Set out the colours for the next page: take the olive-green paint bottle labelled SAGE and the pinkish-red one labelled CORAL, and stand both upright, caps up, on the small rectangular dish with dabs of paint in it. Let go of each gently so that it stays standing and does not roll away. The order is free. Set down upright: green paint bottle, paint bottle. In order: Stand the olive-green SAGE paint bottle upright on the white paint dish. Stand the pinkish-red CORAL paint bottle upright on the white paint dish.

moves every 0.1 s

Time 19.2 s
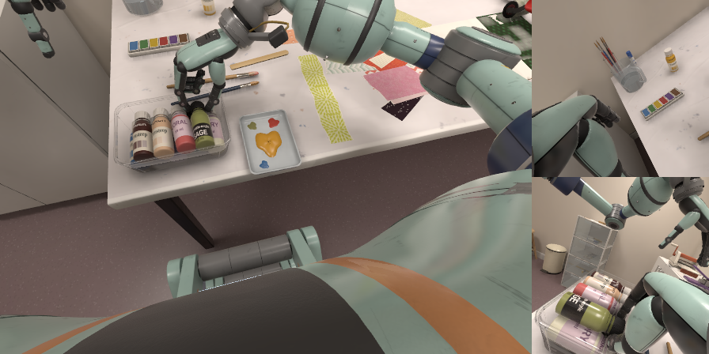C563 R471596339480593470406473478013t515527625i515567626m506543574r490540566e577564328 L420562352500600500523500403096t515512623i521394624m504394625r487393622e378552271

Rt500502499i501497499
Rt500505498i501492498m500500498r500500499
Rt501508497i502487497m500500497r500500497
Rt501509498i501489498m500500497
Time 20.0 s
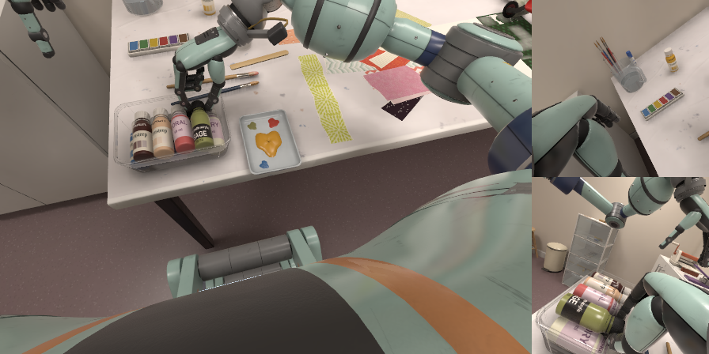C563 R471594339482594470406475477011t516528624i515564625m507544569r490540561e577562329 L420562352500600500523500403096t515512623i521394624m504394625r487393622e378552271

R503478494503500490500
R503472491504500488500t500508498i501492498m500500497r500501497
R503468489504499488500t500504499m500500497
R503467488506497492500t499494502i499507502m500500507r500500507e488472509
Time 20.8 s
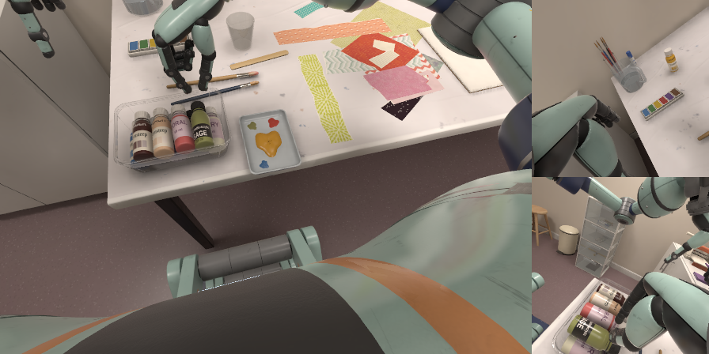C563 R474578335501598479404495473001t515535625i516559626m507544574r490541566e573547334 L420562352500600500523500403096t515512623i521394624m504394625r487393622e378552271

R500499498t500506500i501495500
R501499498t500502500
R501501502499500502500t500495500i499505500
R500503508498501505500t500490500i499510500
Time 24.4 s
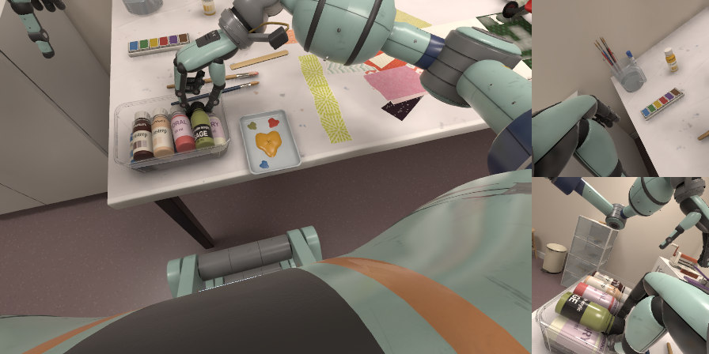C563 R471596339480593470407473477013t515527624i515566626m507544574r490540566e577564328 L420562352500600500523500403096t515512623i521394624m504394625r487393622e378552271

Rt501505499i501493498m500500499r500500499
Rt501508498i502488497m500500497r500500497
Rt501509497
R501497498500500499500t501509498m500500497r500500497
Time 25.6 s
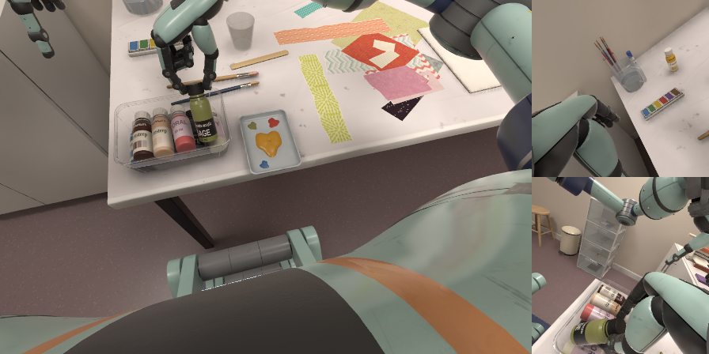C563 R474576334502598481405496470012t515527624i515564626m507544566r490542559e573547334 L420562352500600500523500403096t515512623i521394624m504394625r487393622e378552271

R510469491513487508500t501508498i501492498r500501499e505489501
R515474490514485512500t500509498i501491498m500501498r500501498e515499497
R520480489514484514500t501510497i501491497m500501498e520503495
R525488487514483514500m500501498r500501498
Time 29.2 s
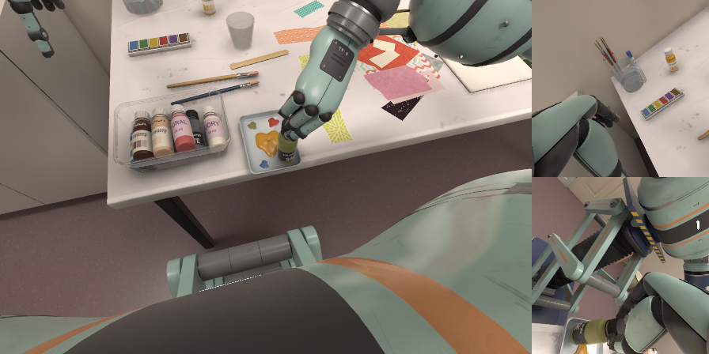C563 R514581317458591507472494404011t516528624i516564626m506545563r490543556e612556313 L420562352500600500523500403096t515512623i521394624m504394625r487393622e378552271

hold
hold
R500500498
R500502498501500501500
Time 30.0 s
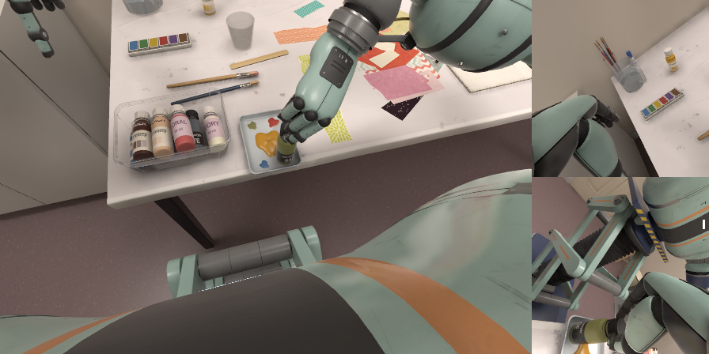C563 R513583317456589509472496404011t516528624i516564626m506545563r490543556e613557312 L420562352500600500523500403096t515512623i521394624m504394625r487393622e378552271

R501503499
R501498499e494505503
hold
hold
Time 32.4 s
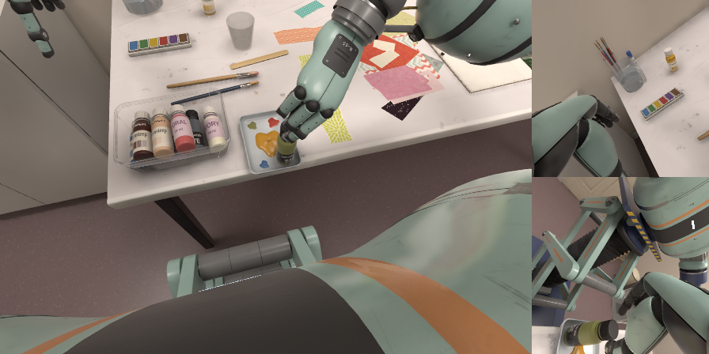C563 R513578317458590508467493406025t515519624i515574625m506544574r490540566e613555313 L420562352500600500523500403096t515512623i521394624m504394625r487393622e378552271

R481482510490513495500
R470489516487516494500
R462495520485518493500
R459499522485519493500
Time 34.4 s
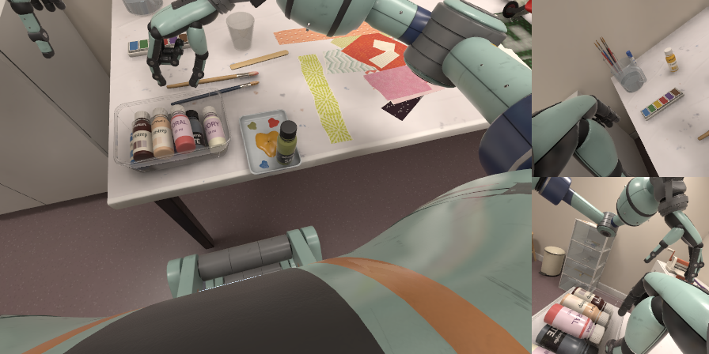C563 R464584343480593470407472475022t515521624i515572625m506544574r490540566e569557332 L420562352500600500523500403096t515512623i521394624m504394625r487393622e378552271

R496514485501496500500t500504500i500496500
R496517485501496500500t500500501i500499500
R497517488t499500500
R498515492500499500500t500505499i500495499m500500499r500500499
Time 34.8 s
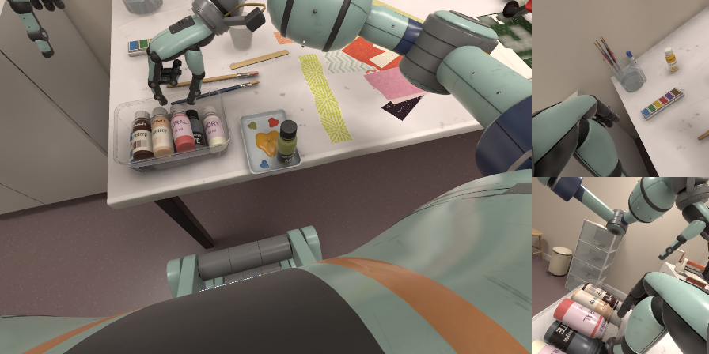C563 R462591338481593469408472471020t515523625i515570625m506544574r490540566e568561331 L420562352500600500523500403096t515512623i521394624m504394625r487393622e378552271

R498511496t500501500i500499500m500500501r500500501
R498509498t500504500i500498500m500499500r500499500
R499506499t500498501i500502501m500500501r500500501
R500504499t500499500
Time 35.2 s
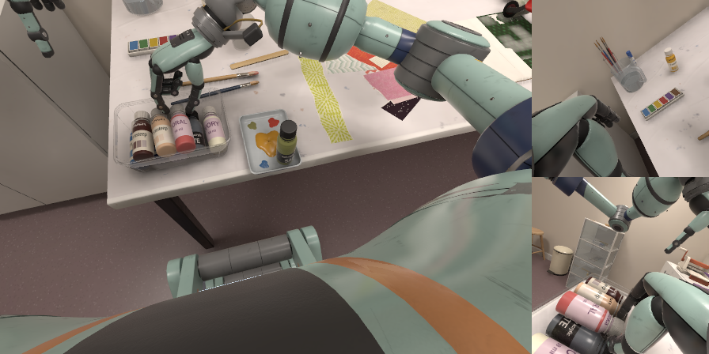C563 R462595337482593469409472470015t515526624i516568625m507543574r490540566e567563330 L420562352500600500523500403096t515512623i521394624m504394625r487393622e378552271

R500503499i499503500
hold
Rt500498500
Ri499502500
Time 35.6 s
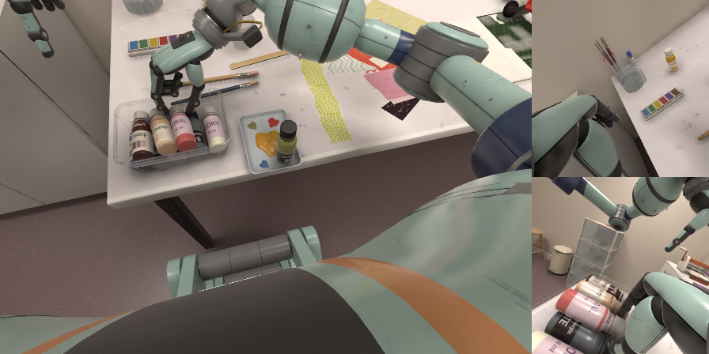C563 R461596337482593469409472471016t515525624i515569625m507544575r490540566e567563330 L420562352500600500523500403096t515512623i521394624m504394625r487393622e378552271

Ri499502501
Rt500500501i499501501
Rt500503500i500496500
Rt500504500i500494500
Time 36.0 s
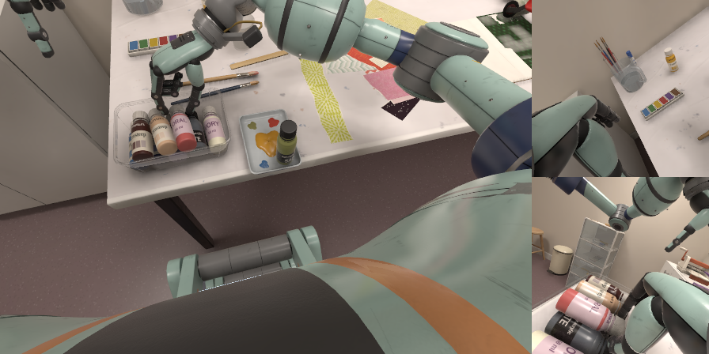C563 R461596337482593469409472470016t514526624i515569626m507544574r490540566e567563330 L420562352500600500523500403096t515512623i521394624m504394625r487393622e378552271

Rt501505500i501494500
Ri501500500
Rt501501500i501496499
Rt501505499i501492498m500500498r500500498
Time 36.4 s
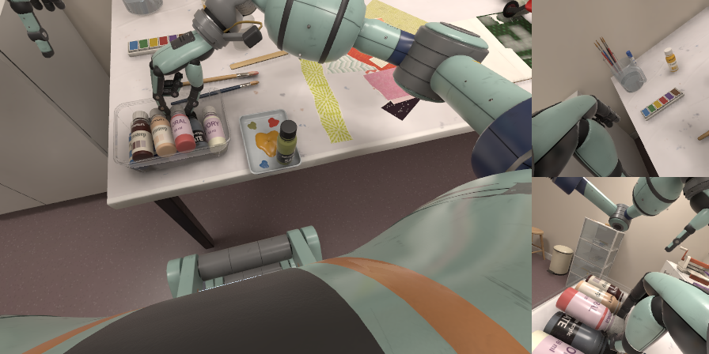C563 R462596337482593469409472470012t515528625i515567626m507544575r490540566e567563330 L420562352500600500523500403096t515512623i521394624m504394625r487393622e378552271

Rt501508498i501488497m500500497r500500497
R501499498t501509497m500500497
R501496498501500499500t501510497i502489497m500500497r500500497
R502492497501500496500m500500497r500500497
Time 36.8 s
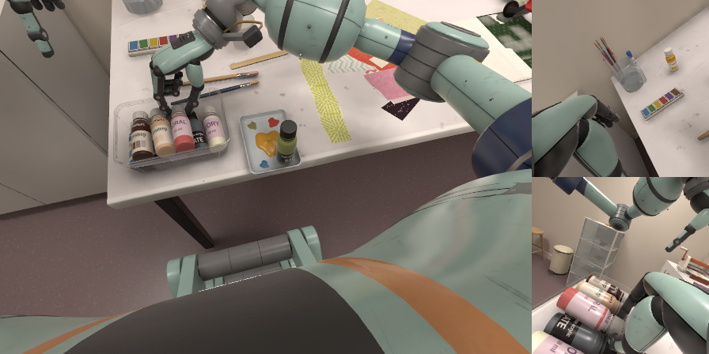C563 R462595337482594470408473470011t515529624i515565625m507544571r490540563e567563330 L420562352500600500523500403096t515512623i521394624m504394625r487393622e378552271

R503484496502500493500t500510498m500500497
R503477494503500490500m500500497r500500497
R503470492504500488500
R503465489505499488500i501490497m500500497r500501497e486465510
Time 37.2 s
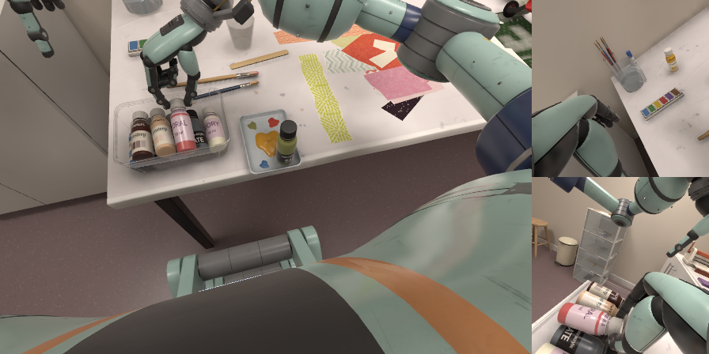C563 R463587336495596473406486470011t515529624i516564625m507544568r490540559e565554333 L420562352500600500523500403096t515512623i521394624m504394625r487393622e378552271

R505463488509498492500
R507462490513497497500t502510497m500500497r500501498
R512465492517496503500t502509498i500492498m500500497r500501498
R517469495520494508500i500491498m500501498
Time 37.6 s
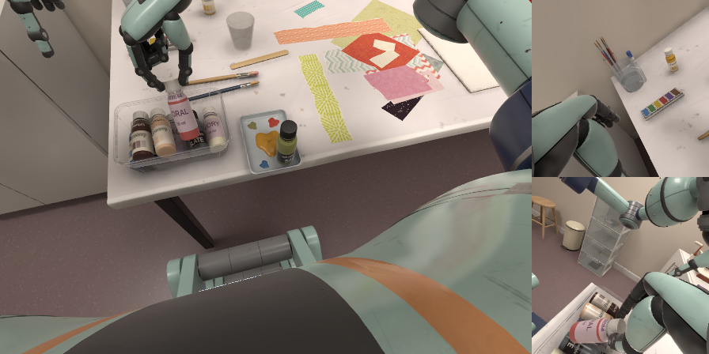C563 R466572333501600491406497465010t515529624i515564625m507544564r490542557e567541336 L420562352500600500523500403096t515512623i521394624m504394625r487393622e378552271

R525478497522493511500t502510498i501490498m500501498r500501499
R532486498523492512500
R538495499523492512500t501510497
R540499500523492512500e555511481
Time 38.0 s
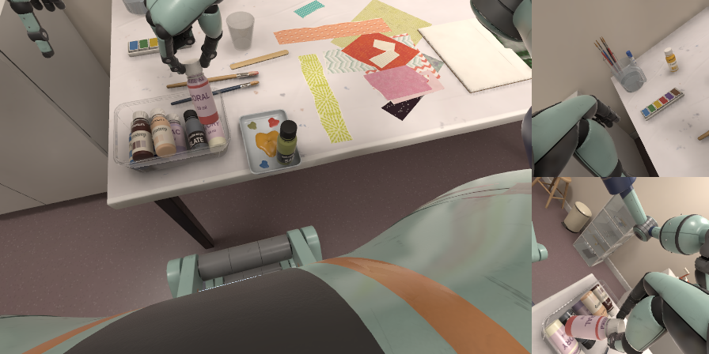C563 R478566334483596522412495454011t515529624i515564626m507545562r490543556e584540332 L420562352500600500523500403096t515512623i521394624m504394625r487393622e378552271

R541502500522493513500e556511475
R540503500522493512500
R538504500522493511500
R535502500520493510500
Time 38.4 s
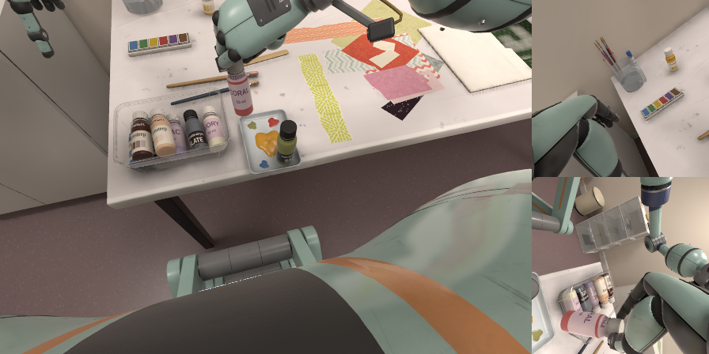C563 R494566335464579549418497443011t515529624i515564626m507545562r490543556e609543319 L420562352500600500523500403096t515512623i521394624m504394625r487393622e378552271

R527502500515495508500
R518501500510497506500
R508500500505498503500
hold
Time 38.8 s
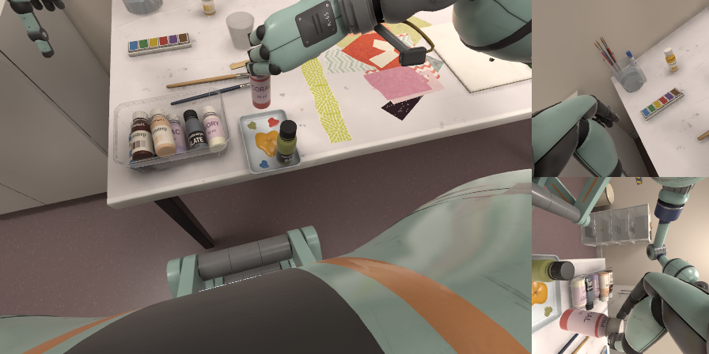C563 R502566336454567558421500438011t516529624i515564626m507545562r490543556e621544309 L420561352500600500523500403096t515512623i521394624m504394625r487393622e378552271

R500500499
hold
hold
hold
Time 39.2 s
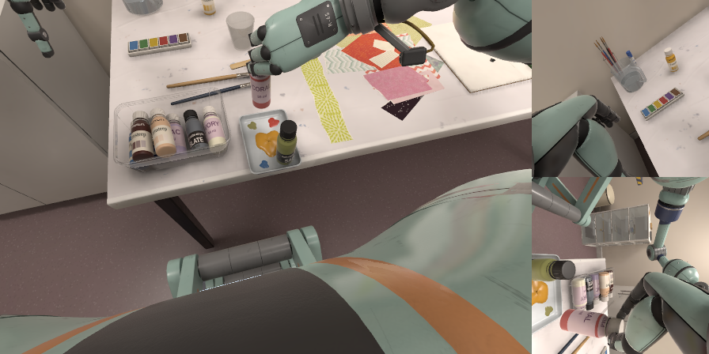C563 R502567336454567558421500438011t516529624i515564626m507545562r490543556e621544309 L420562352500600500523500403096t515512623i521394624m504394625r487393622e378552271

hold
hold
hold
hold
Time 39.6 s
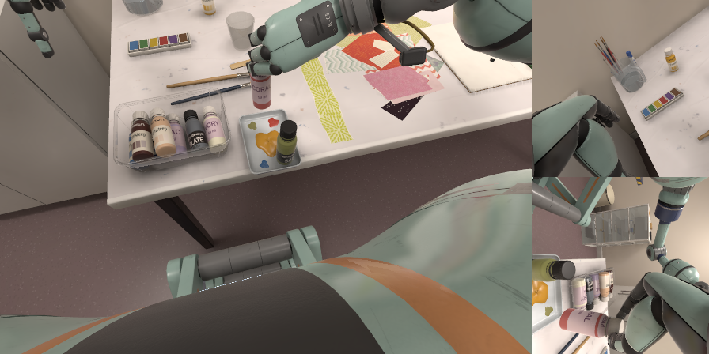C563 R502567336454567558421500438011t516529624i515564626m507545562r490543556e621544309 L420562352500600500523500403096t515512623i521394624m504394625r487393622e378552271

hold
R500504498501501501500
R501511498502501502500
R502520497504500503500
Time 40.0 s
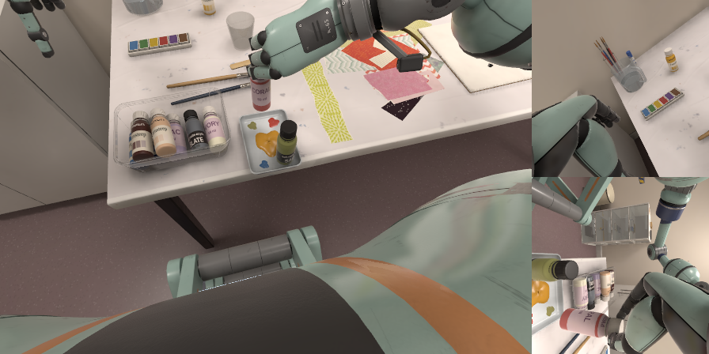C563 R502568336454566559421500439011t516529624i515564626m507545562r490543556e621545308 L420562352500600500523500403096t515512623i521394624m504394625r487393622e378552271

R503525497505500504500
R502526497504500503500
R502522497502500502500
R500515498
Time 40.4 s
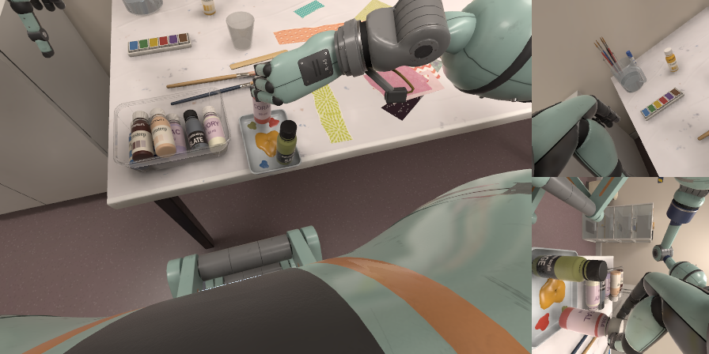C563 R503579336451561562421499438011t516529624i515564626m507545562r490543556e624550303 L420562352500600500523500403096t515512623i521394624m504394625r487393622e378552271

R500508498
R500503498
hold
hold
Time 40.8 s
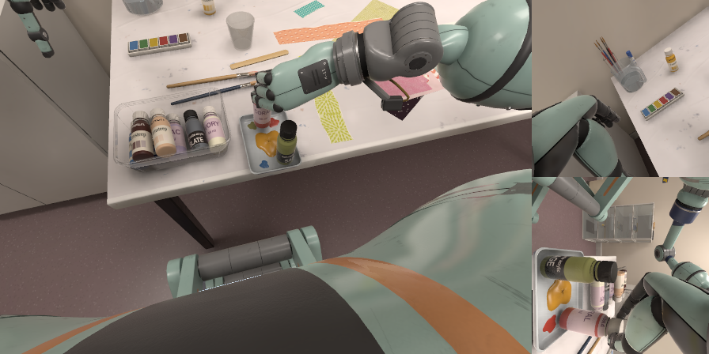C563 R503581335451561562421499438011t516529624i515564626m507545562r490543556e624551303 L420562352500600500523500403096t515512623i521394624m504394625r487393622e378552271

hold
Rt500509498
hold
R499499498
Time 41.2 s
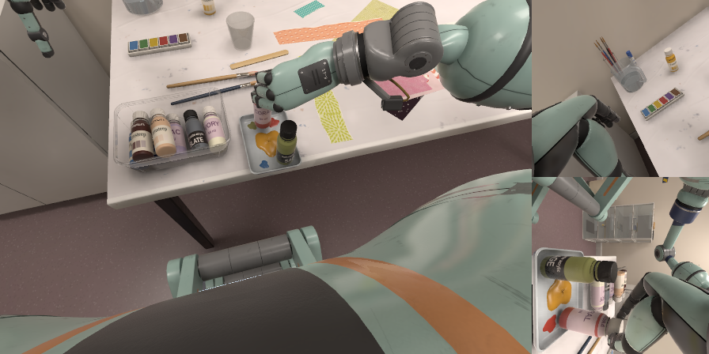C563 R503581335451561562421499438011t515529624i515564626m507545562r490543556e624551303 L420562352500600500523500403096t515512623i521394624m504394625r487393622e378552271

hold
hold
hold
hold
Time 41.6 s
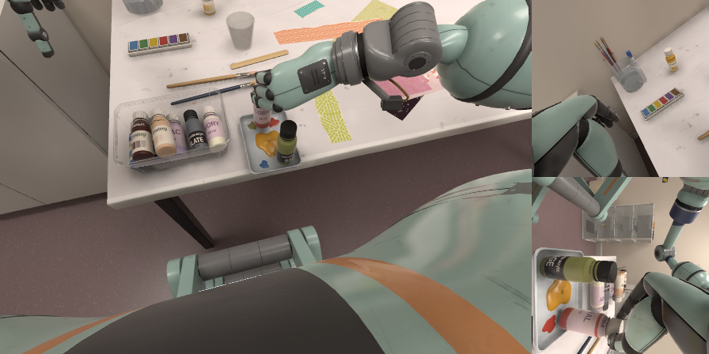C563 R503581335451561562421499438011t515529624i515564626m507545562r490543556e624551303 L420562352500600500523500403096t515512623i521394624m504394625r487393622e378552271

R499500498
R499501498
R499502498500500499500
R499503499
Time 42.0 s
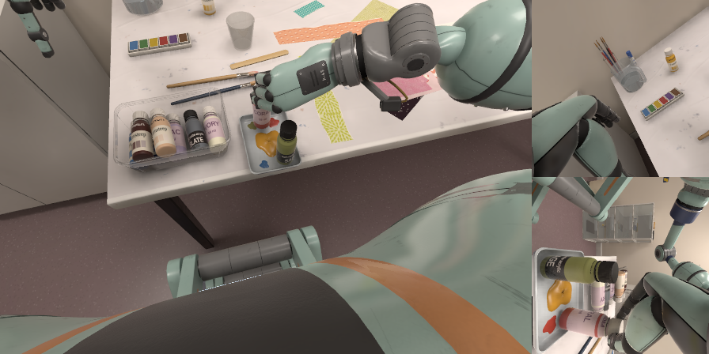C563 R503582335451561562421499438011t515529624i515564626m507545562r490543556e624551303 L420562352500600500523500403096t515512623i521394624m504394625r487393622e378552271

R499503499
R499503498
R500503498
R500499498
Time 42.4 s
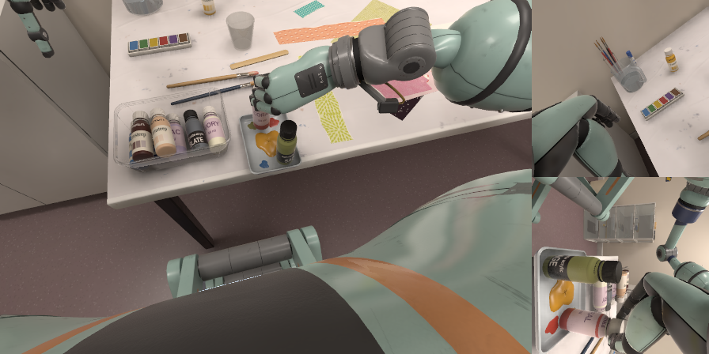C563 R502583335451561562421500438011t514529624i515564626m507545562r490543556e623552303 L420562352500600500523500403096t515512623i521394624m504394625r487393622e378552271

hold
hold
hold
hold
hold
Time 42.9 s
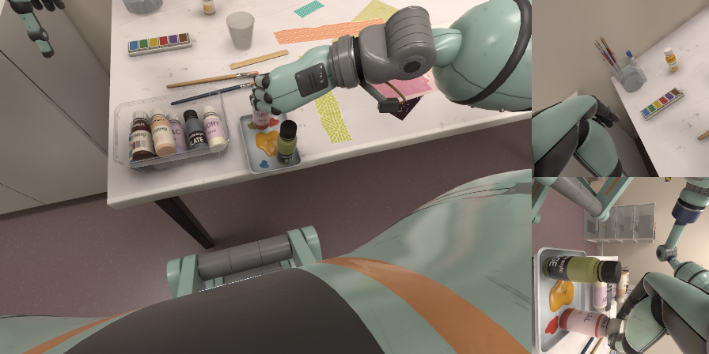C563 R502583335451561562421500438011t515528624i515564626m507545562r490543556e623552303 L420562352500600500523500403096t515512623i521394624m504394625r487393622e378552271

Rt500508498i501492498
Rt500503499i500497499
Rt500499500i500501500
hold
Rt500499500i500501500
Rt500499500i500501500
Rt500497500i500503500
Rt500494500i500506500m500499503r500499502
Rt500491500i500509500m500499506r500499505
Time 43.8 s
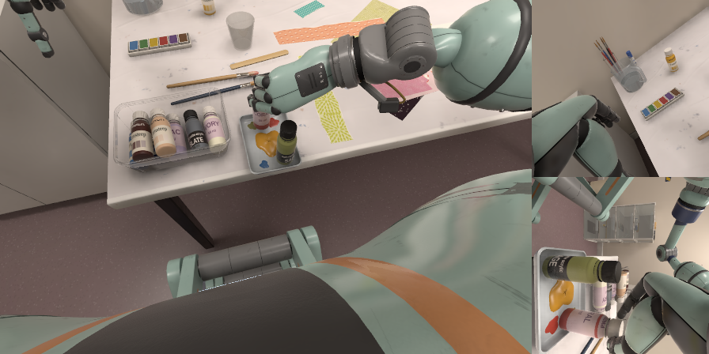C563 R502583335451561562421500438018t515524624i515569626m507545563r490542556e623552303 L420562352500600500523500403096t515512623i521394624m504394625r487393622e378552271

Rr500498507
Rt500496500m499500506r500498506
Rm499500506r500499505
Rm500500505
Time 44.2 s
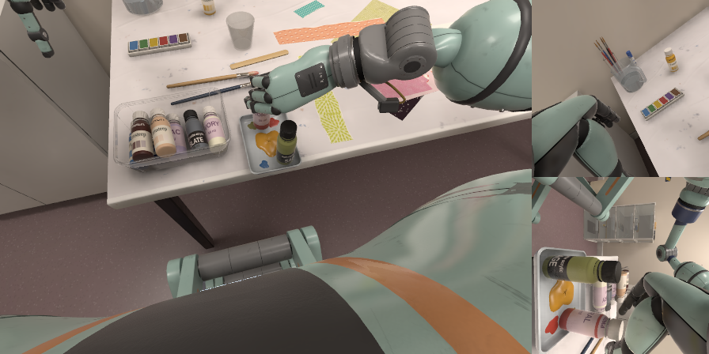C563 R502583335451561562421500438027t514517624i515576626m506544572r490540564e623552303 L420562352500600500523500403096t515512623i521394624m504394625r487393622e378552271

Rm500500502r500500502
R500499498m500500502
R501496497
R501491497
R501482496
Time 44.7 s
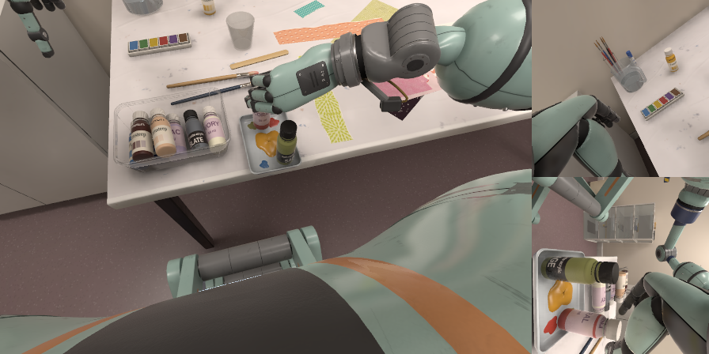C563 R503581335451561562421500438028t514517624i515576626m506544574r490540566e624551303 L420562352500600500523500403096t515512623i521394624m504394625r487393622e378552271

R501475497
R497468501
R492463507
R488462512
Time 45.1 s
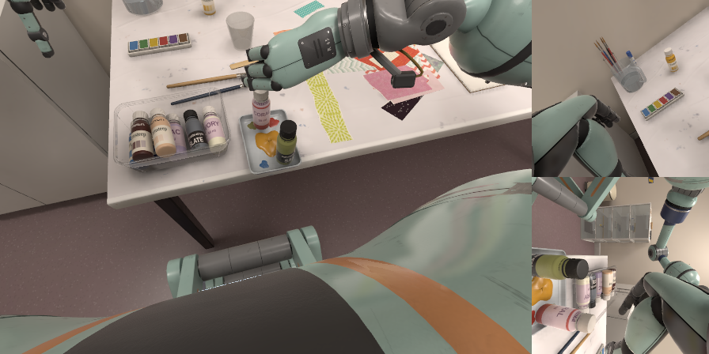C563 R501569336451561562421500438028t514517624i515576626m506544574r490540566e622547307 L420562352500600500523500403096t515512623i521394624m504394625r487393622e378552271

R486463516
R488471513
R492480508500500500500
R497489503
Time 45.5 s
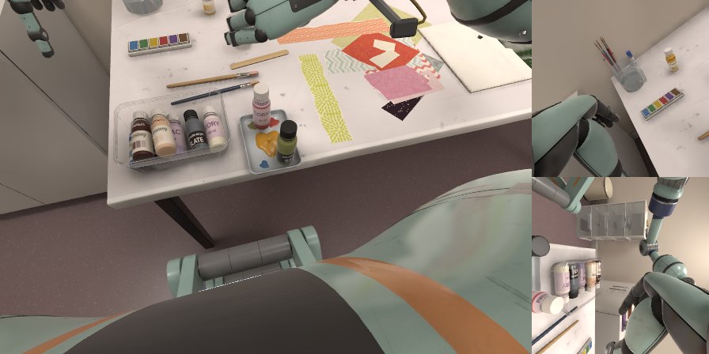C563 R497557342451561562421500438028t514517624i515576626m506544574r490540566e616544314 L420562352500600500523500403096t515512623i521394624m504394625r487393622e378552271

hold
R500499499
hold
hold
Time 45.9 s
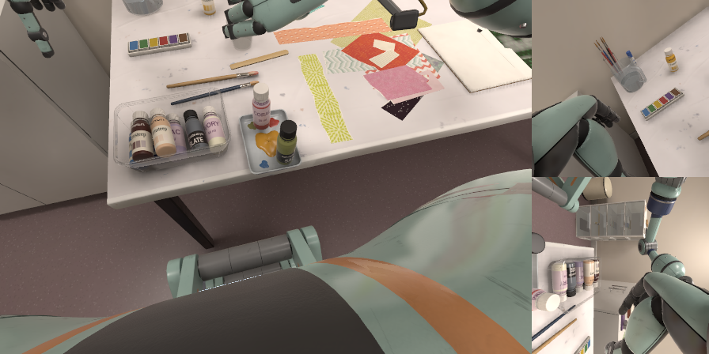C563 R496556343451561562421500439028t514517624i515576626m506544574r490540566e615544314 L420562352500600500523500403096t515512623i521394624m504394625r487393622e378552271

hold
hold
hold
hold
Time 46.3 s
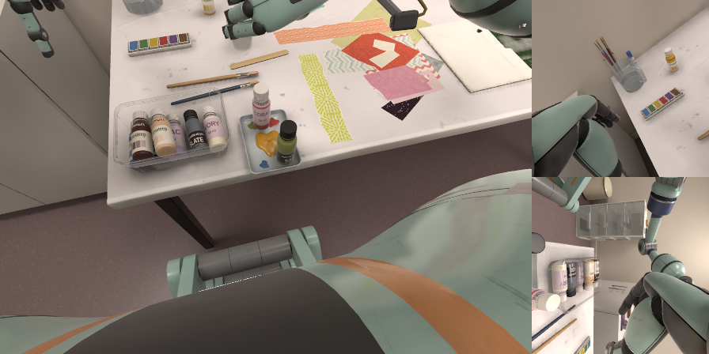C563 R496556343451561562421500439028t514517624i515576626m506544574r490540566e615544314 L420562352500600500523500403096t515512623i521394624m504394625r487393622e378552271

done
